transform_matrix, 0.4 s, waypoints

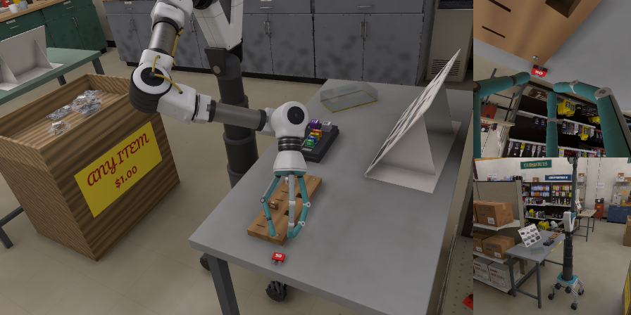R 535 -557 938, 26 -64 -73, 96 15 21, 29, tips 0 -45 200, 8 4 200, -8 4 200. Base. Camera 884 -1143 1636, -52 65 -55, 83 54 -15
matrix: 0.027 0.965 0.261 0.535 0.757 0.151 -0.636 -0.557 -0.653 0.215 -0.726 0.938; gripper: 0.029; thumb: 0.000 -0.045 0.200; index: 0.008 0.004 0.200; middle: -0.008 0.004 0.200
base: 0.000 0.000 0.000

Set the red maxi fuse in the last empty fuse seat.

matrix: -0.025 0.993 0.112 0.541 0.719 0.095 -0.689 -0.591 -0.695 0.063 -0.716 0.922; gripper: 0.028; index: 0.008 0.004 0.199; middle: -0.007 0.004 0.200
